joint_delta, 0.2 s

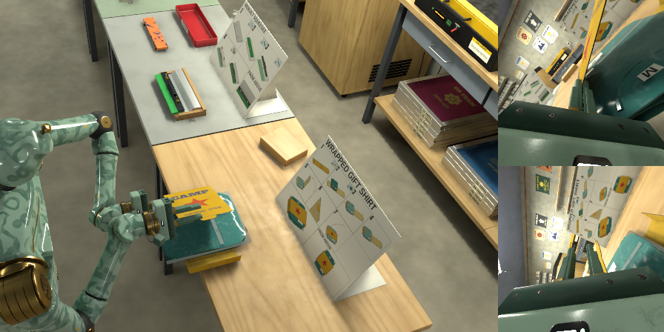R joints 24 -6 -39 117 -34 -66 -62, 567 -34 185, 100 -1 0, -1 -47 -88, 21. L joints 87 26 -129 117 18 -130 -72, 532 121 61, 100 -2 -1, -1 -48 -87, 0. Torso joints 240. Base. Camera 228 -954 1409, 32 61 -72, 92 -37 10

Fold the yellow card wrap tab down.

R512508510468496523514500 L502500499501500503500499 B500500500
